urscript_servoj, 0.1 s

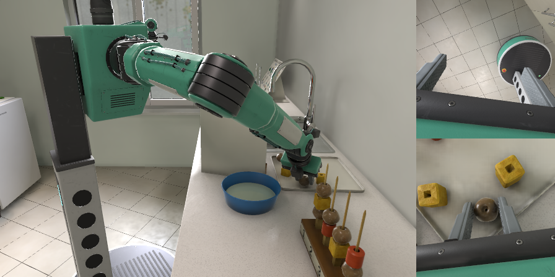R joints 92 91 -125 104 -94 23 -9, 499 -547 938, 54 19 -82, 34 -94 0, 36. L joints 129 87 -114 112 98 -103 25, 443 514 1217, 0 0 -100, 0 -100 0, 110. Torso joints 760. Base. Camera -229 -1082 1409, 51 78 -36, 84 -55 -1
servoj([1.6126, 1.5943, -2.1888, 1.8177, -1.6339, 0.4093, -0.1506]) # right
rq_move(171) # right
servoj([2.2590, 1.5179, -1.9944, 1.9481, 1.7026, -1.8028, 0.4383]) # left
rq_move(0) # left
set_torso([0.760])
set_base([0.000, 0.000, 0.0000])

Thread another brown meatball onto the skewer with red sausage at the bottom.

servoj([1.6042, 1.5853, -2.1928, 1.8101, -1.6319, 0.3973, -0.1499]) # right
rq_move(178) # right
servoj([2.2596, 1.5190, -1.9940, 1.9490, 1.7025, -1.8033, 0.4385]) # left
